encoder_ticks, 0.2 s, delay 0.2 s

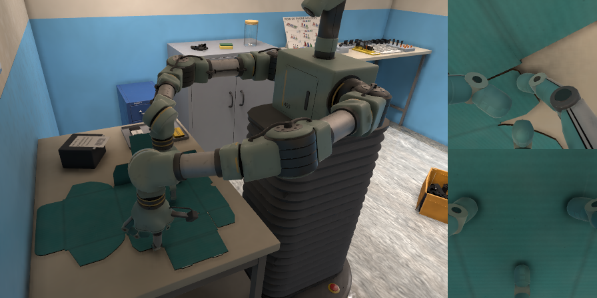R joints 92 10 -101 77 -114 96 67, 542 -7 17, -1 1 -100, -87 49 1, 93, tips 0 -55 147, 47 27 147, -47 27 147. L joints 94 25 -108 59 -97 87 95, 632 196 18, 0 -14 -99, 0 99 -14, 11, tips 0 3 148, 17 -10 108, -16 -9 108. Torso joints 271. Base. Camera 726 756 602, -38 -78 -50, -91 42 3
3092,2157,898,2919,750,3136,2810,93,0,-55,147,47,27,147,-47,27,147,3113,2336,817,2721,942,3039,3128,11,0,3,148,17,-10,108,-16,-9,108,271,0,0,2048

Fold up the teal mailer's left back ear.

3079,2156,892,2922,737,3121,2824,95,0,-55,147,43,25,148,-54,29,147,3149,2322,818,2721,948,3075,3127,10,0,-1,146,17,-10,109,-17,-9,108,271,0,0,2048
